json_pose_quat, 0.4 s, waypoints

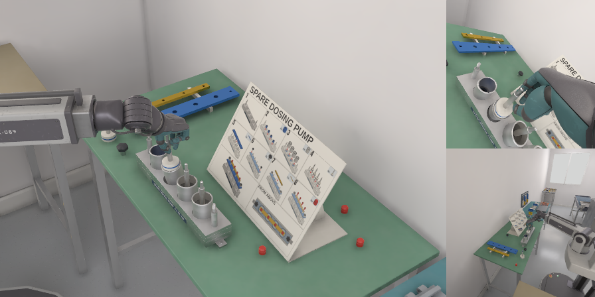R 604 -159 168, 8 5 -100, 89 44 9, 10, tips 13 33 123, 22 63 123, 5 53 121, -9 31 78, -18 32 70. Base. Camera 88 -1390 1220, 38 68 -63, 87 -49 -1
{"arm": {"position": [0.604, -0.159, 0.168], "rotation": [0.020, 0.529, 0.848, 0.041], "gripper": 0.010, "thumb": [0.013, 0.033, 0.123], "index": [0.022, 0.063, 0.123], "middle": [0.005, 0.053, 0.121], "ring": [-0.009, 0.031, 0.078], "little": [-0.018, 0.032, 0.070]}, "base": [0.000, 0.000, 0.000]}

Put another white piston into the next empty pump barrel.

{"arm": {"position": [0.598, -0.163, 0.214], "rotation": [0.009, 0.529, 0.848, 0.012], "gripper": 0.044, "thumb": [0.015, 0.019, 0.122], "index": [0.024, 0.081, 0.123], "middle": [0.006, 0.075, 0.123]}}
